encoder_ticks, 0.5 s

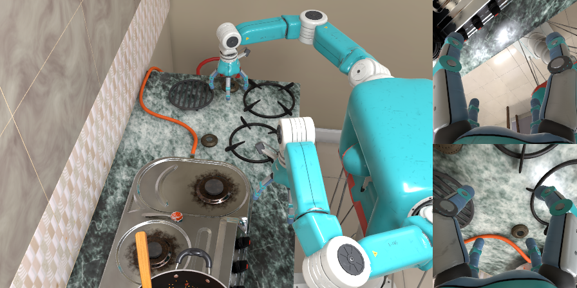R joints 41 82 -35 89 -92 93 112, 437 -523 144, -1 1 -100, 11 99 0, 104, tips 0 -59 124, 58 0 124, 0 58 124, -58 0 124. L joints 102 51 -60 113 -65 101 -2, 348 120 339, 1 -1 -100, 0 -100 1, 126, tips 0 73 123, 73 0 123, 0 -73 123, -73 0 123. Torso joints 458. Base. Camera 549 844 1299, -3 -68 -73, -100 6 -1
2513,2980,1649,3065,998,3104,3320,104,0,-59,124,58,0,124,0,58,124,-58,0,124,3203,2628,1368,3334,1306,3196,2030,126,0,73,123,73,0,123,0,-73,123,-73,0,123,458,0,0,2048

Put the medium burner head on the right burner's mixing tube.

2471,2961,1631,2816,981,3030,3110,106,0,-59,124,60,0,124,0,60,124,-60,0,124,3203,2627,1367,3333,1306,3197,2030,126,0,73,123,73,0,123,0,-73,123,-73,0,123,458,0,0,2048
